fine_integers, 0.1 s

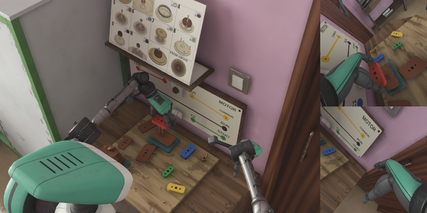R 507 -307 273, 0 0 -100, 100 0 0, 96, tips 15 -12 123, 21 106 124, 4 106 125, -13 107 122, -28 104 102. L 640 88 156, 8 -1 -100, 15 99 0, 82, tips 15 4 125, 24 -94 126, 6 -93 125, -10 -43 56, -22 -41 51. Base. Camera -306 -464 1385, 60 35 -72, 48 -88 -3
50670,-30726,27280,-22209,-22211,4,9600,1494,-1202,12307,2112,10563,12425,394,10631,12533,-1255,10666,12163,-2814,10435,10224,64020,8841,15559,2294,30572,-33,8206,1529,396,12528,2375,-9354,12642,623,-9266,12550,-1017,-4349,5553,-2204,-4147,5051,0,0,0

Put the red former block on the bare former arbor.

50647,-30706,27295,-22207,-22218,-3,9600,1492,-1200,12307,2112,10562,12425,393,10631,12533,-1256,10666,12164,-2815,10434,10224,63899,8358,15311,2552,30225,-96,6738,1508,-1104,12715,2359,-8948,12674,616,-8165,12459,-1030,-4375,5539,-2149,-4147,5097,-4,0,0
